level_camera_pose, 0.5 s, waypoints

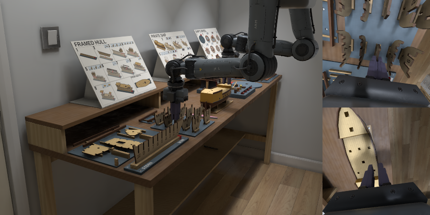R 340 334 1614, 0 100 -1, 86 0 -51, 16. L 58 414 1272, 0 100 0, 86 0 -51, 4. Base. Camera 1277, 0 28 96, 100 1 0
R585584654500600499586500449016 L514603568500600500586500449004 B500500500

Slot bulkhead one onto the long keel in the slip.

L515583560499600500598501480000
